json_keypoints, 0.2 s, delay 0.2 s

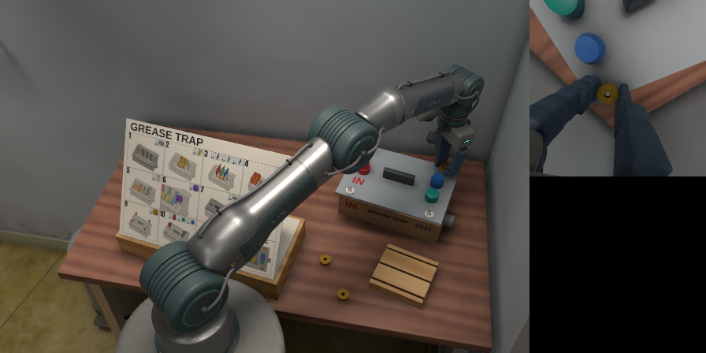R 374 -683 137, 0 0 -100, 98 20 0, 27. Base. Camera -573 -78 1197, 69 -10 -72, -20 -98 -6
{"arm": {"points": [374.2, -683.2, 256.8, 351.2, -687.6, 136.8, 397.5, -678.3, 136.9]}, "base": [0.0, 0.0, 0.000]}

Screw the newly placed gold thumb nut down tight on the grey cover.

{"arm": {"points": [378.8, -682.1, 255.7, 348.6, -689.7, 135.7, 409.1, -675.0, 135.7]}}
